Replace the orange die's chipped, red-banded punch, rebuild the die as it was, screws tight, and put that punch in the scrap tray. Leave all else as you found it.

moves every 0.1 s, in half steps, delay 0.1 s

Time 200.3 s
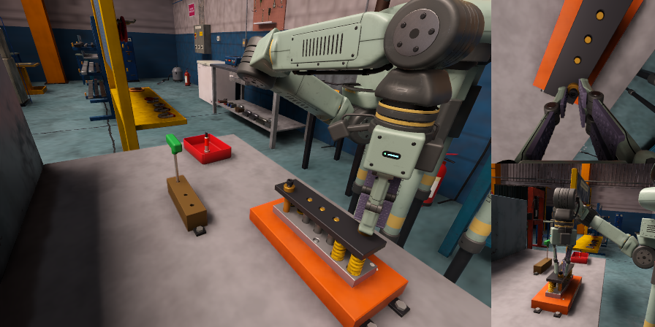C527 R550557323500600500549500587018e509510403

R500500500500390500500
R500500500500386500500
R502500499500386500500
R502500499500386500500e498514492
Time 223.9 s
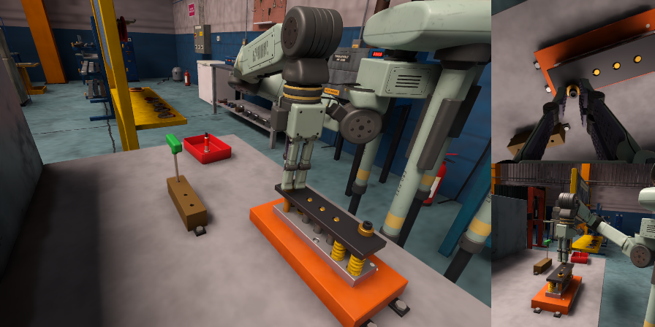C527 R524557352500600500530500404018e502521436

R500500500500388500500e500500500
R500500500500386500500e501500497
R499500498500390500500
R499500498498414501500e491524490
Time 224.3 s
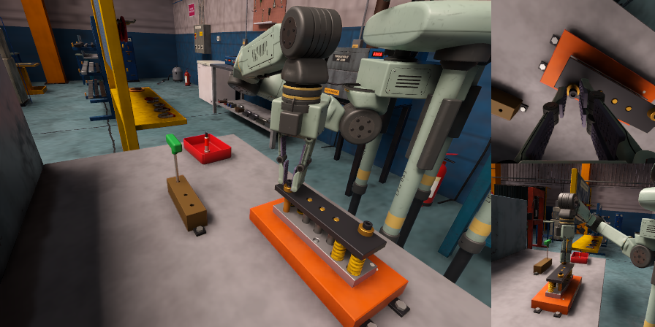C527 R524557352500600500586500449018e502521436

R500500500500444500500
R501498502501470502500
R500500500
hold
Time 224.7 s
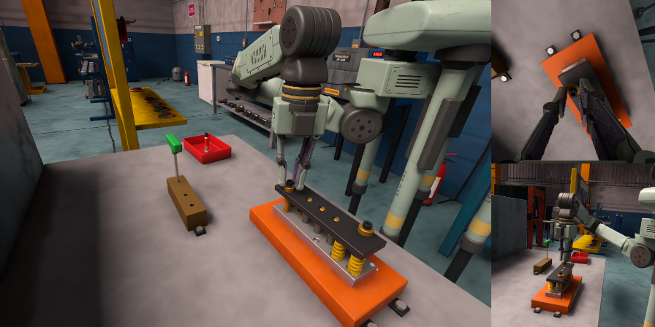C527 R524557352500600500600500503018e500525434

hold
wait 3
R500502500
hold
hold
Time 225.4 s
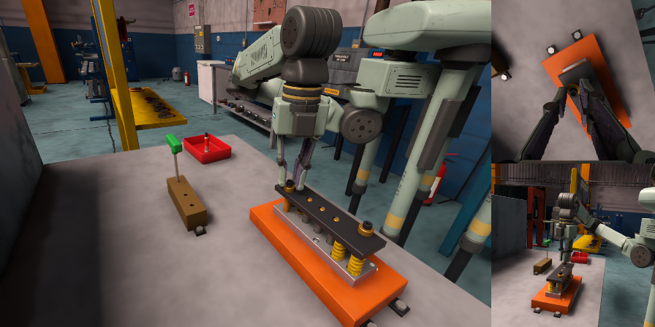C527 R524557352500600500600500503018e500525434

hold
R500500500500516500482
R500500500500536500500
R501500502500568500500
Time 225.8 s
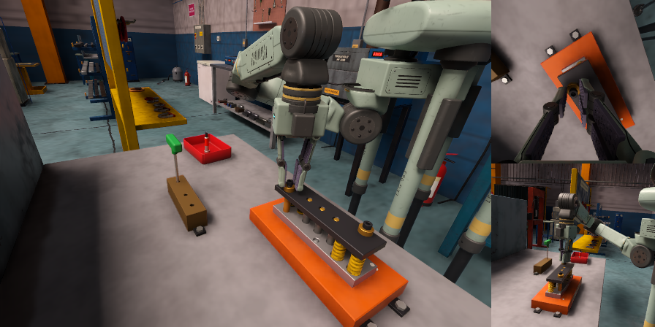C527 R524557352500600500600500495017e500524434

R501500502499596498500
R500500500499608498500
R500500500500610500500
R500500500500612500500e516468510
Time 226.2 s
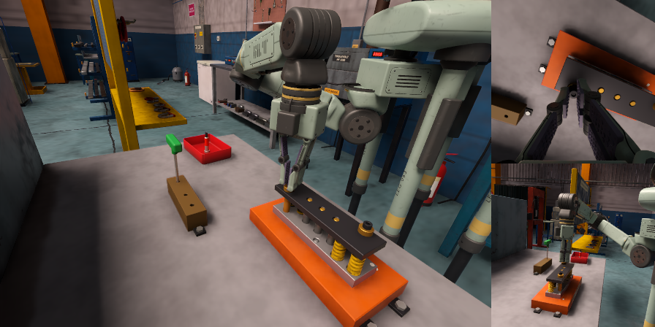C527 R524557352500600500574500433011e503517438

R502500499500616500500e510482505
R502498499499614498500e504492501
R502498499499612498500e500498500
R499498498500612500500e499500498
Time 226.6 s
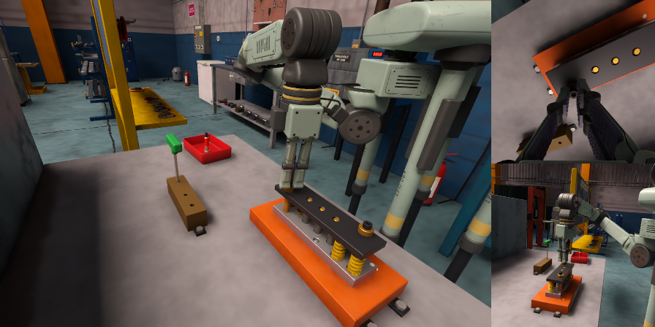C527 R524557352500600500509500400010e506512439

R499498498500612500500e499502498
R499498498500614500500e497504499
R499498498499614498500e497504499
R499498498499612498500e499502498
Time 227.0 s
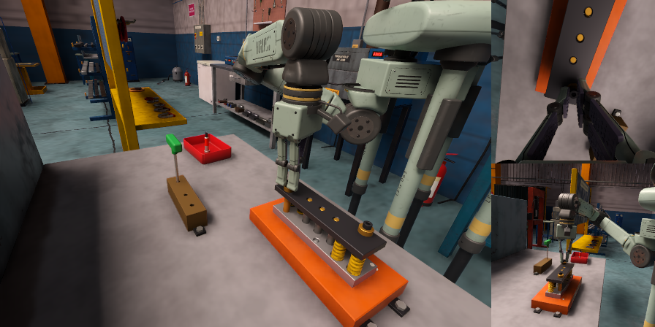C527 R524557352500600500425500434010e506512439

R499498498500612500500e499502498
R499498498500612500500e503494501
R499498498500614500500e500498500
R499498498500614500500e497506497
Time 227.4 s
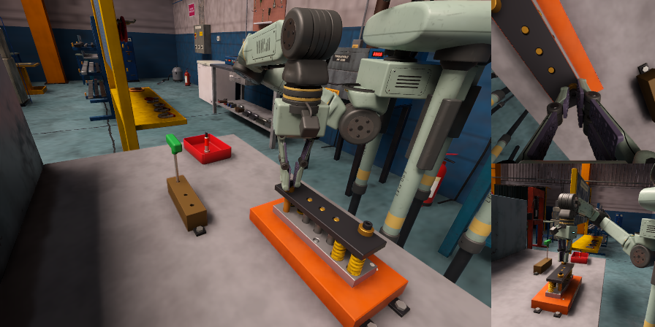C527 R524557352500600500400500510010e506512439

R499500498500616500500e500500500
R499500498500616500500e500500500
R498500501500614500500e503496501
R498498501499612498500e501498502
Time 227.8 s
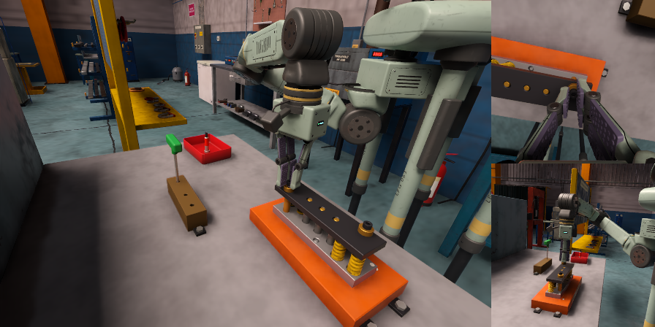C527 R524558352500600500441500581010e506512439

R498498501499614498500e496508499
R500498500500612500500e500500500
R500498500500614500500e503496501
R500498500500612500500e508486504
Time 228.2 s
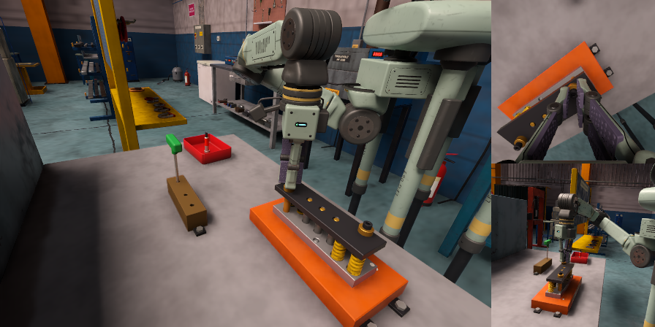C527 R524558352500600500520500598010e505513439

R500498500500610500500e503492503
R500498500500584500500
R500498500500558500500
R500498500500530500500e506490504
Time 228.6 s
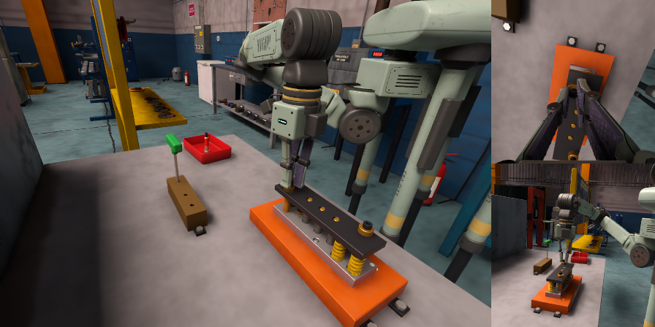C527 R524558352500600500579500562010e507510439

hold
hold
hold
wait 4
R500496500500484500510
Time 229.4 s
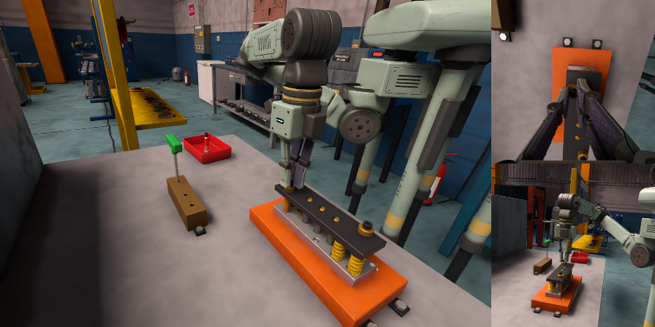C527 R524558352500600500583500555010e507509440

R500496500500464500508
R500498500500432500500
R502500499500404500500e476550485
R500502500500392500500
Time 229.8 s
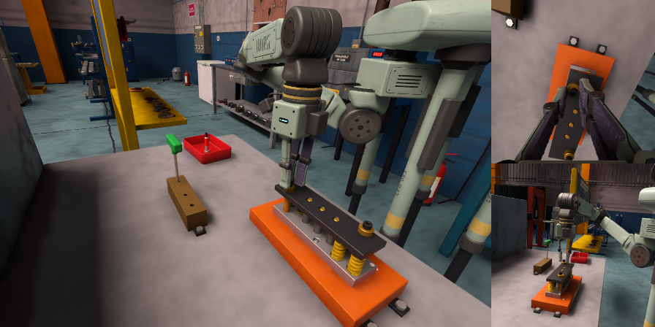C527 R524557352500600500565500576018e505512439

R500502500500386500500
R500500500500386500500e491520492
R502500499501386502500e499498498
R500500500501388502500e500500500
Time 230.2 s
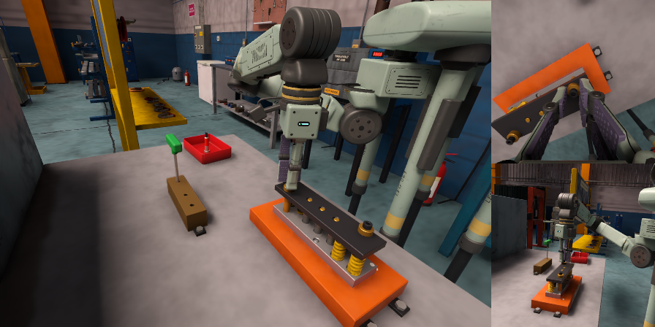C527 R524557352501600500488500599018e501521436

R500500500500388500500e501498502
R500500500500386500500e501500502
R500498500498388501500e501498502
R502500499500388500500e501498502
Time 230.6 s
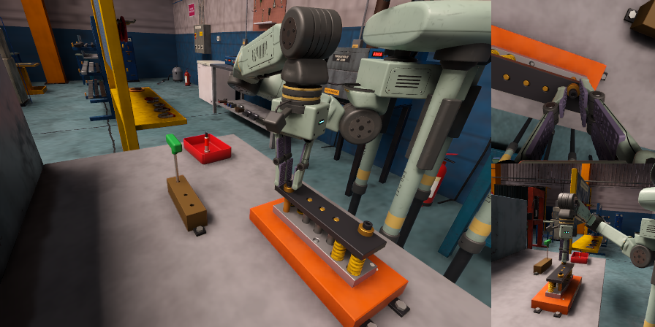C527 R524557352500600500419500558018e502521436

R501500502500386500500e500500500
R500500500500386500500e501498502
R500500500498388501500e500502500
R500500500498386501500e500500500
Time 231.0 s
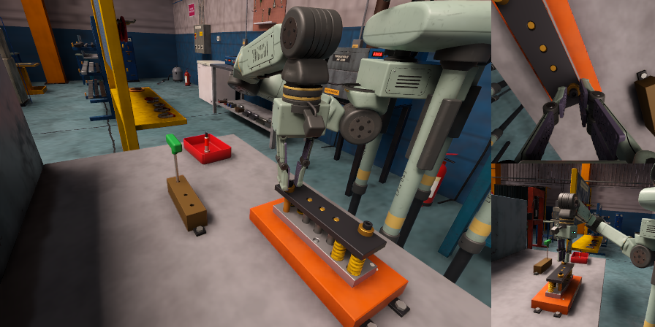C527 R524557352500600500402500480018e502521436

R500500500500388500500e501498502
R500500500501386502500e499502498
R500500500501386502500e501498502
R498500501500384500500e500500500
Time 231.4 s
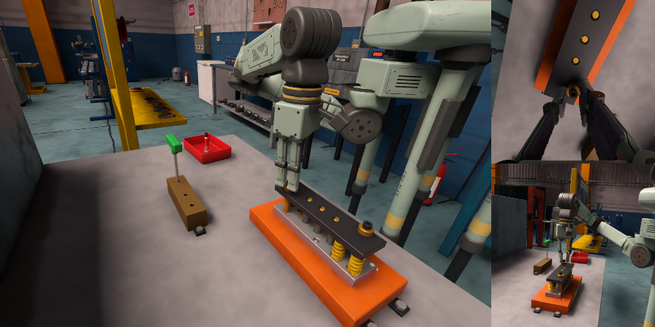C527 R524557352500600500449500414018e502521436

R498500501500388500500e500500500
R500500500500386500500e501498502
R500498500500386500500e499502498
R500500500500386500500e500498500
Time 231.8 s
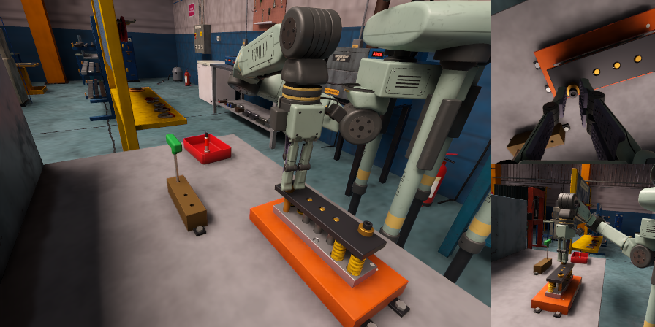C527 R524557352500600500530500405018e502521436

R500500500498386501500e500502500
R500500500499388503500e500500500
R500500500501392502500
R500500500500414500500e491524486
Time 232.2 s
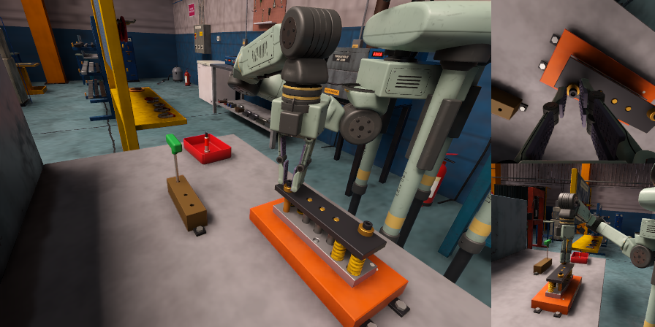C527 R524557352500600500591500458018e502521436

R500502500500442500500
R500500500500470500500
hold
hold
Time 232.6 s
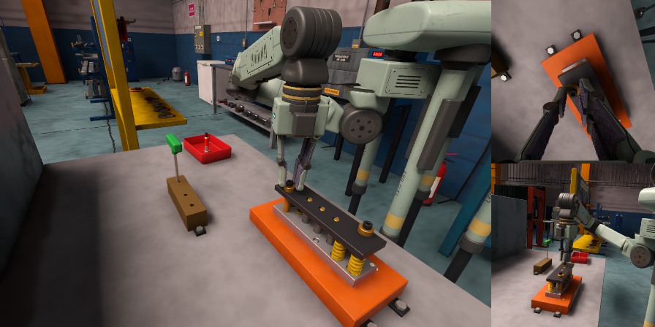C527 R524557352500600500600500504018e500526434

hold
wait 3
R500502500
hold
hold
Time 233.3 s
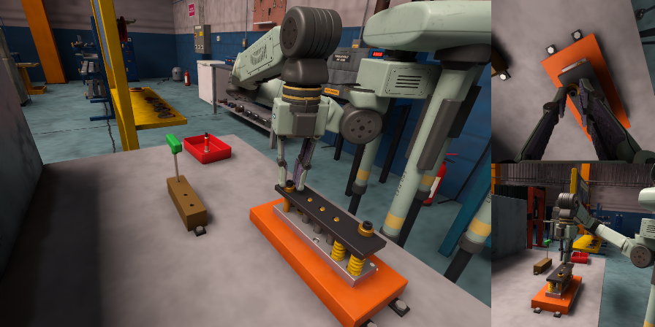C527 R524557352500600500600500504018e500526434

hold
R500500500500514500482
R500500500500536500500
R500500500500568500500
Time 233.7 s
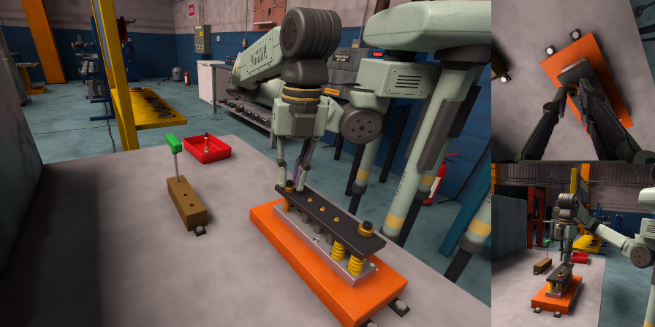C527 R524557352500600500600500497017e500525434

R500500500500596500500
R500498500500610500500
R500498500500612500500e526442521
R500498500499614498500e520458515
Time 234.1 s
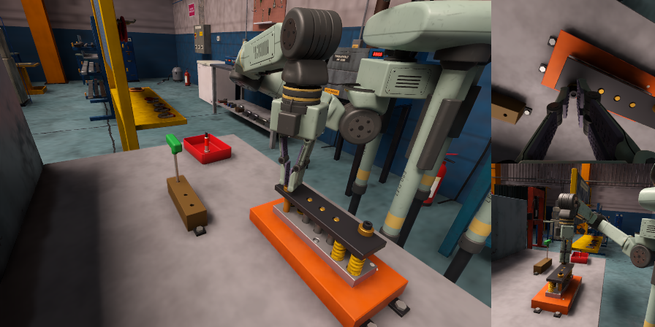C527 R524558352500600500575500433011e503518437

R502498499499614498500e508484506
R502498499500614500500e500500500
R502498499500612500500e497504499
R502498499499612498500e503496501
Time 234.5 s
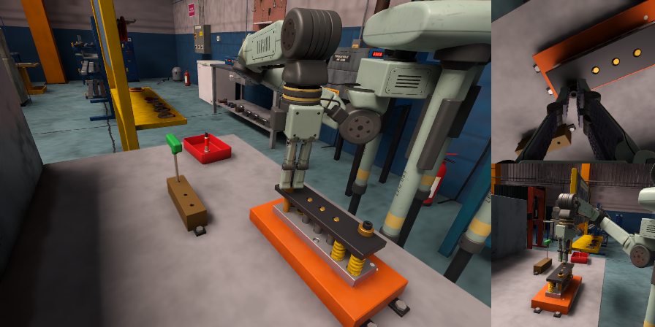C527 R524558352500600500501500400010e506512439

R501498497499614498500e502498499
R501498497500614500500e497506497
R499498498500614500500e500500500
R499498498500612500500e498502501
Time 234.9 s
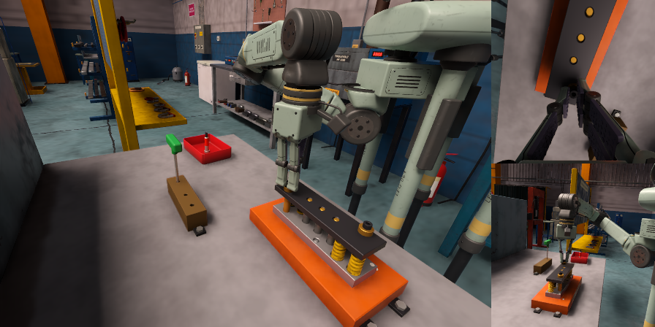C527 R524558352500600500426500433010e506512439

R499498498500614500500e495508497
R499498498500614500500e500500500
R499498498500614500500e500500500
R499498498500612500500e503496501
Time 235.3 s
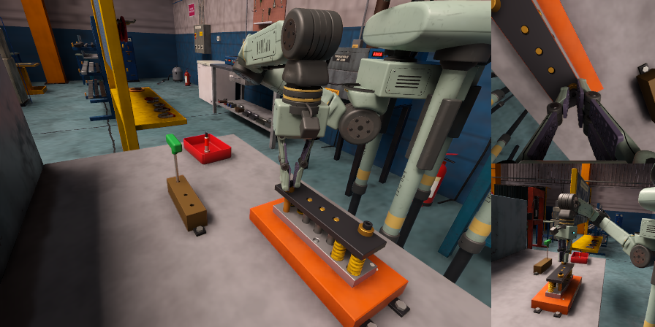C527 R524558352500600500400500509010e505513439

R499498498500614500500e501498502
R499498498500612500500e496506499
R500498500500612500500e499502503
R500498500500614500500e501498504
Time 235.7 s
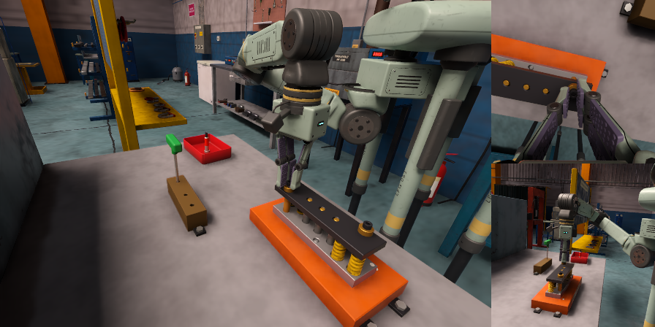C527 R524558352500600500440500580010e505513439

R500498500500612500500e501500502
R500498500500616500500e503494503
R500498500500612500500e501498502
R500498500500612500500e506488506
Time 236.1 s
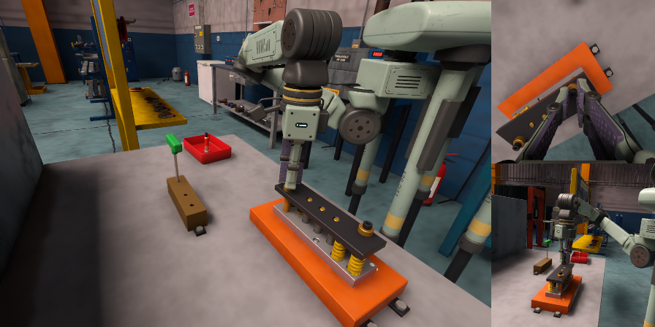C527 R524558352500600500520500598010e506512439

R500498500500608500500e503492503
R500498500500586500500e503494503
R500498500500562500500
R500498500500532500500
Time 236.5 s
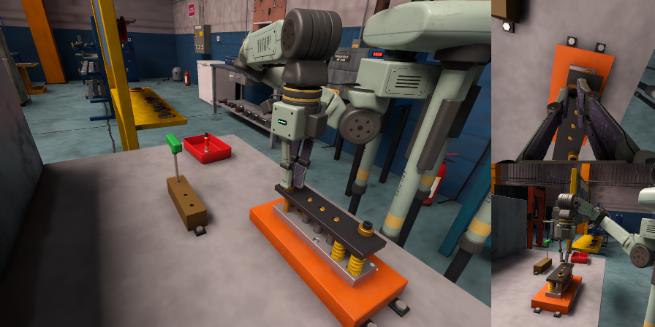C527 R524558352500600500578500562010e506511439

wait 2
R500498500500500500500
hold
R500498500500492500510
R500498500500478500507
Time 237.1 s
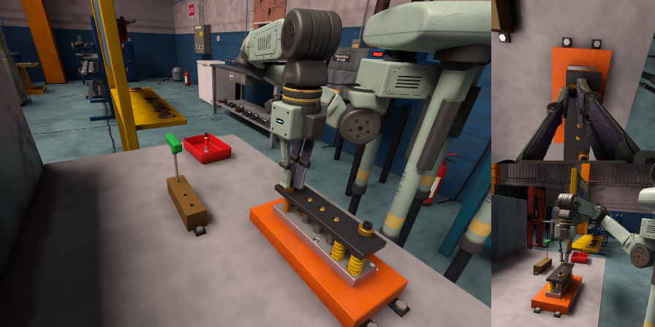C527 R524558352500600500584500554010e508509440

R500498500500450500500
R502498499500416500500e475546489
R502498499500396500500
R500498500500388500500
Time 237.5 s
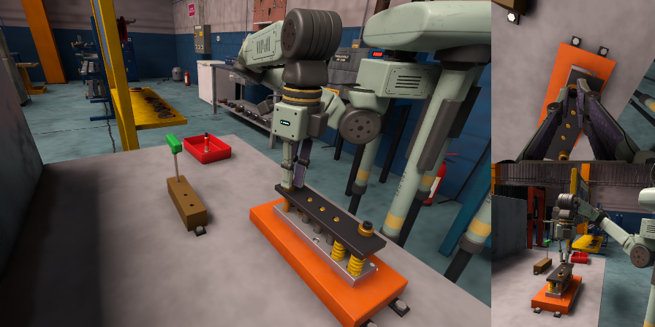C527 R524558352500600500559500581010e505514438

R500500500500386500500e487530492
R500502500500386500500e492518496
R502500499500388500500e500500500
R502500499500386500500e501498502
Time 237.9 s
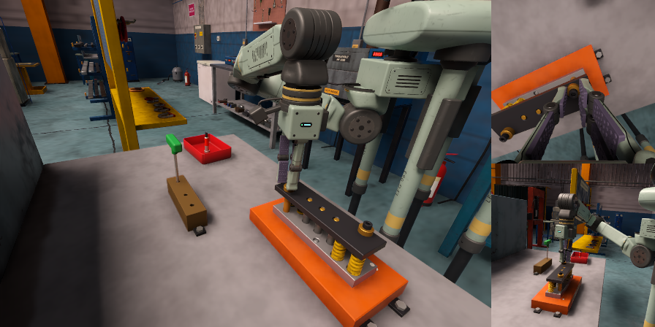C527 R524558352500600500490500600018e502521436

R500500500500384500500e500500500
R500500500498386501500e501498502
R500500500498388501500e498506501
R501500502500386500500e501498502
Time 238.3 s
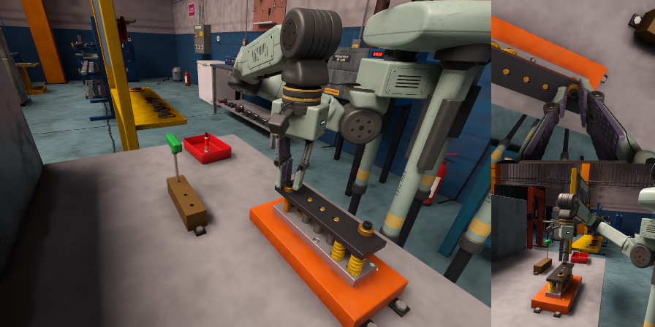C527 R524558352500600500414500552018e502521436

R500500500500388500500e503496501
R500498500501386502500e500500500
R500500500499386503500e501498502
R500500500500386500500e498502501
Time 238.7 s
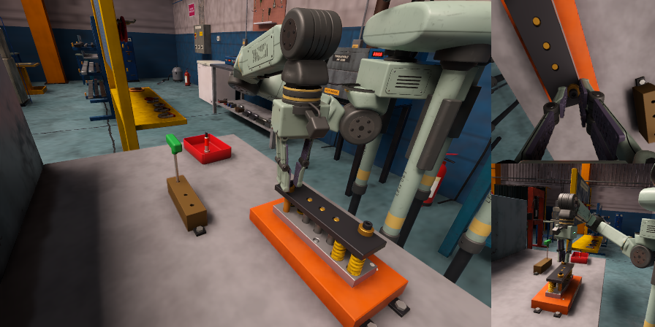C527 R524557352500600500404500471018e502521436

R499500503500388500500e501500502
R500500500500386500500e501500502
R500500500500386500500e500500500
R500500500500386500500e501498502
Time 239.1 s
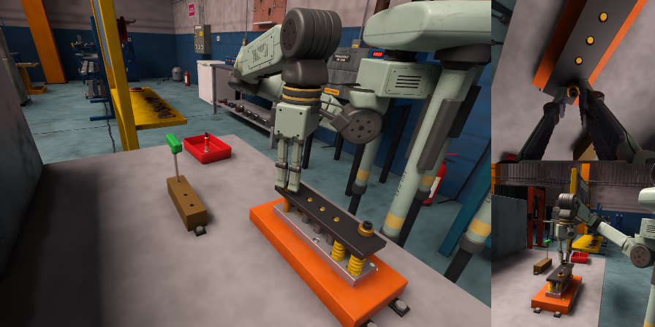C527 R524558352500600500457500410018e502521436

R500500500500388500500e499502498
R500500500501386502500e500498500
R499500498498384501500e500500500
R500500500500388500500e500500500
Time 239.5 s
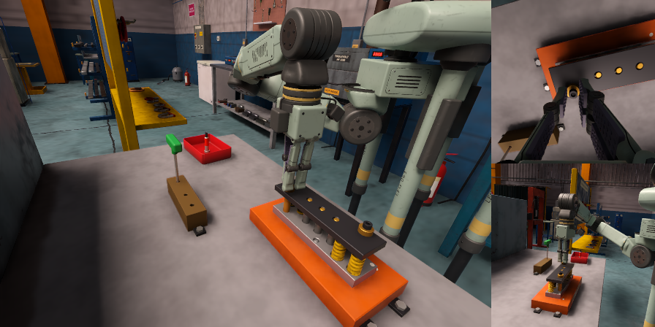C527 R524558352500600500539500408018e502521436

R498500501500388500500e503496501
R500498500501388502500e497506497
R500498500498396501500
R499500498500418500500
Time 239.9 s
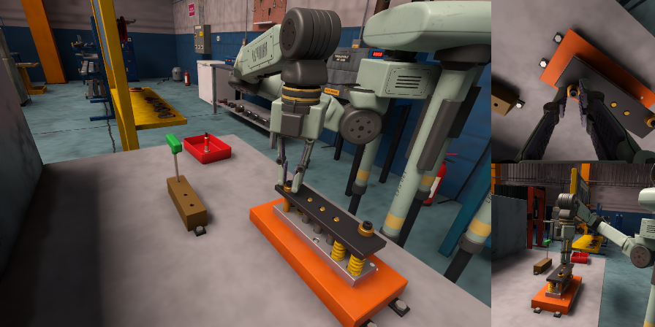C527 R524557352500600500594500466018e502521436

R500502500500448500500
R500500500500476500500
hold
hold
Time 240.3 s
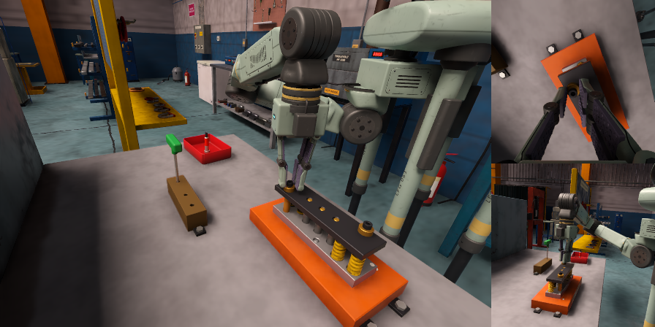C527 R524557352500600500600500508018e500527434

hold
R500500500500516500482
R500500500500536500500
R500500500500568500500e513462515
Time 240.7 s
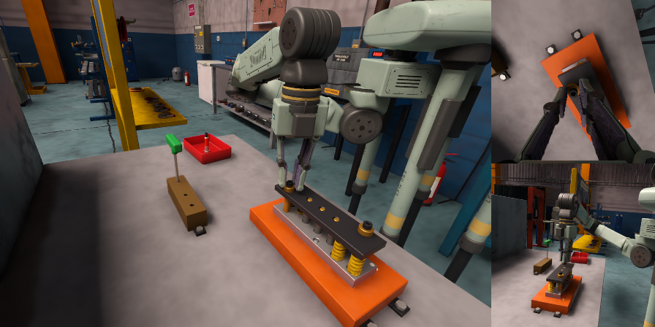C527 R524557352500600500600500500016e500526434

R500500500500598500500
R501500502500610500500
R502500499500612500500
R502500499502610499500e518462511
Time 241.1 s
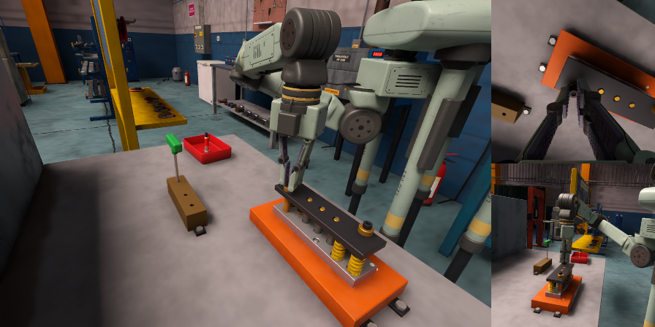C527 R524558352500600500576500435011e503517438

R502500499500612500500e513476506
R502500499499612498500e503498501
R502500499499614498500e495510497
R502500499499612498500e497504499
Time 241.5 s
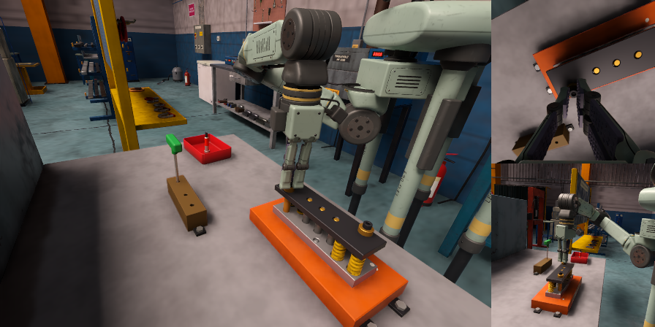C527 R524558352500600500503500400010e506512439

R502500499500612500500e499500498
R501500497500614500500e502496499
R501500497500614500500e500498500
R501500497499614498500e495510497
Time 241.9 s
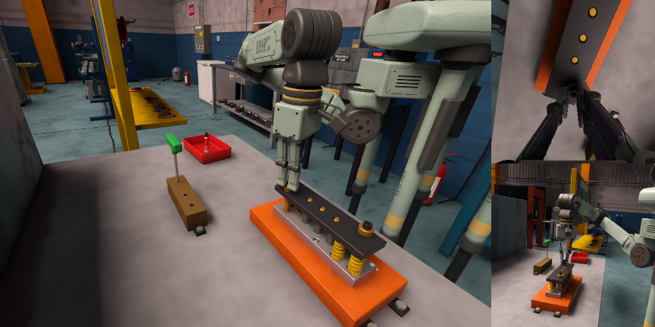C527 R524558352500600500428500431010e506512439

R499500498499612498500e498504501
R499500498500612500500e500500500
R499500498500614500500e500500500
R499500498500610500500e500500500
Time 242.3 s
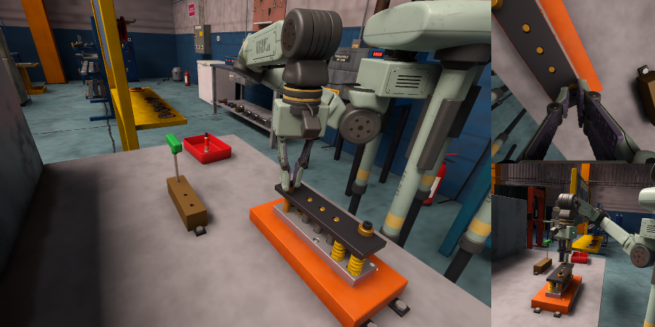C527 R524558352500600500400500507010e506512439

R499500498500612500500e498502501
R499500498500612500500e497506499
R499500498500616500500e503496501
R499500498500612500500e501498502
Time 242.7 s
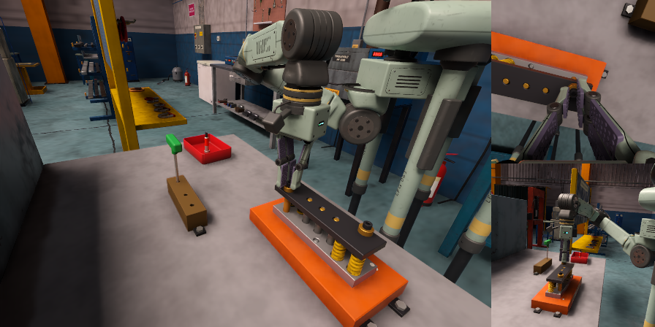C527 R524558352500600500437500578010e505513439

R500500500500614500500e496506499
R498500501500612500500e499502503
R500500500499614498500e499502503
R500500500499614498500e506490504
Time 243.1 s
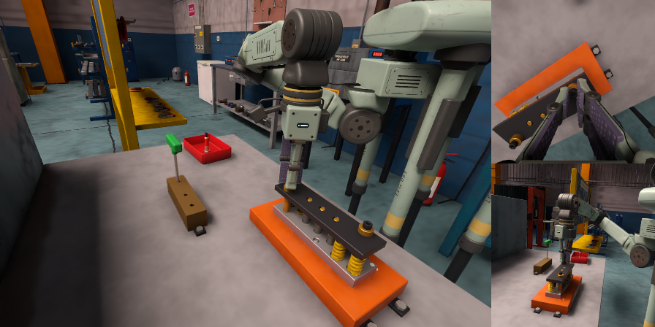C527 R524558352500600500505500600010e505512439

R500500500500608500500e503494503
R500500500500594500500e505492503
R500500500500570500500
R500498500500538500500
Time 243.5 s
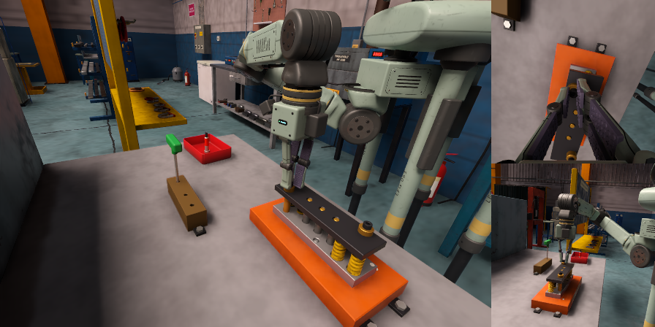C527 R524558352500600500574500568010e506511439

hold
R500498500500502500500
hold
R500498500500496500540
R500498500500484500540
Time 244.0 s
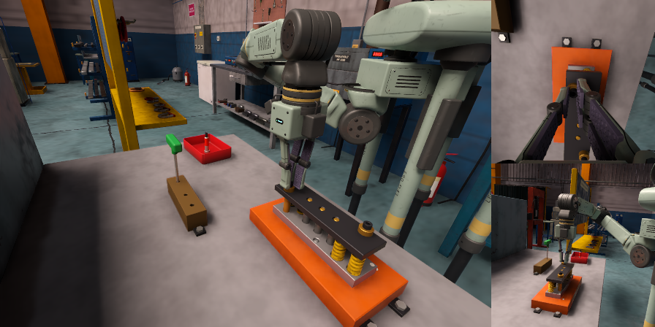C527 R524558352500600500584500554010e508509440

R500496500500474500540
R500488500500478500540
R498476501500490500540e499502496
R484462508500492500540e501500504
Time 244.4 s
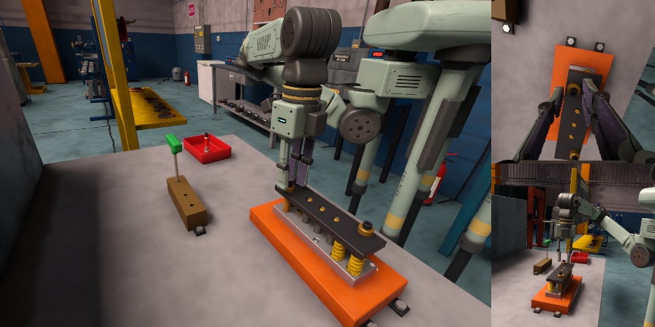C527 R524557352500600500576500565033e507510440

R466454518500486500540e502502512
R440454528500474500540e498510520
R420456537500462500533e495518523
R409464543501450502500e491528524
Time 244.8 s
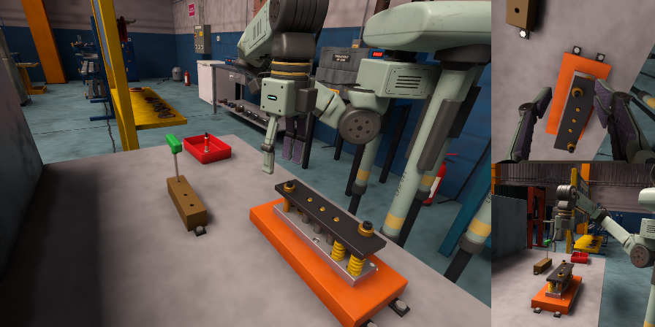C527 R517547355500600500568500574068e507511442

R403472544501438502500e498518526
R401478545501424502500e504506524
R401482545501416502500e508496525
R401488545501418502500e509492520
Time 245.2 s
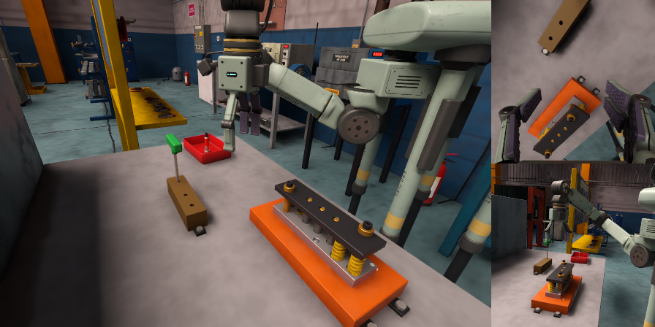C527 R496541364501600500528500596092e506515447

R397492546501422502500e509490514
R398498548501432502500
R402506547501444504500
R414518539501458502500e499504504
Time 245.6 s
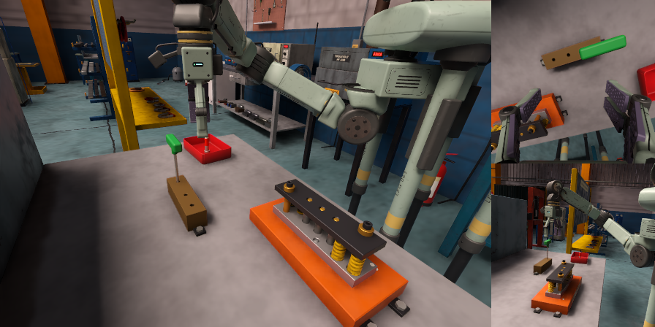C527 R475539374501600500473501596092e507514450

R430530531501470502500e502498506
R458538518501482504500
R481548506501492502500
R494554500
